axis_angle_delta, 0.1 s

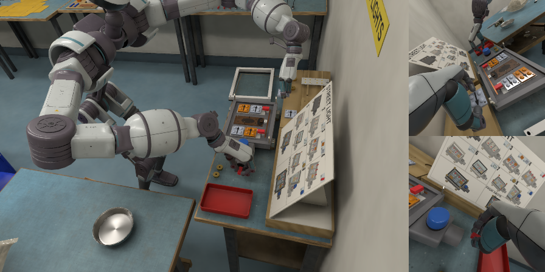R 752 -264 877, 0 -1 -100, 100 4 0, 8, tips 22 44 153, 33 72 155, 9 72 154. L 820 150 938, 0 -2 -100, -14 99 -2, 26, tips 24 -26 134, 25 -90 135, 9 -56 78. Base. Camera 995 -906 1769, -35 61 -71, 91 39 -12

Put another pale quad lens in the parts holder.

right position: 0.0 0.0 -0.1; rotation: -0.01 1.00 -0.10 0.1; gripper: 0.0; thumb: 0.5 2.6 -1.0; index: -0.2 -1.6 -0.6; middle: -0.1 -1.1 -0.5
left position: 3.0 4.1 -2.3; rotation: 0.97 -0.13 0.21 0.5; gripper: 1.1; thumb: 0.1 -0.6 -0.2; index: 0.1 0.8 -0.3; middle: 0.0 0.0 0.0
base: 0.0 0.0 0.0
